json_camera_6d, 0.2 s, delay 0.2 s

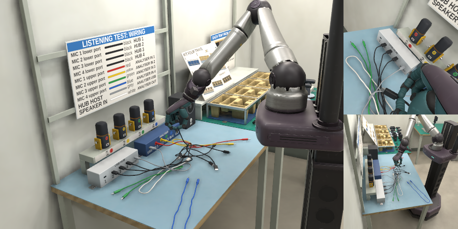R 20 66 1411, 7 98 17, -99 5 12, 0, tips 17 37 107, 19 51 108, 6 45 63, -10 43 56, -22 42 51. Base. Camera 729, -4 -93 -35
{"arm": {"position": [0.020, 0.066, 1.411], "rotation": [-0.108, 0.179, -0.978, -0.992, 0.048, 0.119], "gripper": 0.000, "thumb": [0.017, 0.037, 0.107], "index": [0.019, 0.051, 0.108], "middle": [0.006, 0.045, 0.063], "ring": [-0.010, 0.043, 0.056], "little": [-0.022, 0.042, 0.051]}, "base": [0.000, 0.000, 0.000]}

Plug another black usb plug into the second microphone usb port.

{"arm": {"position": [-0.023, 0.061, 1.419], "rotation": [-0.571, 0.145, -0.808, -0.808, 0.077, 0.585], "gripper": 0.000, "thumb": [0.020, 0.053, 0.097], "index": [0.022, 0.037, 0.098], "middle": [0.006, 0.045, 0.063], "ring": [-0.010, 0.044, 0.055], "little": [-0.021, 0.041, 0.052]}, "base": [0.000, 0.000, 0.000]}
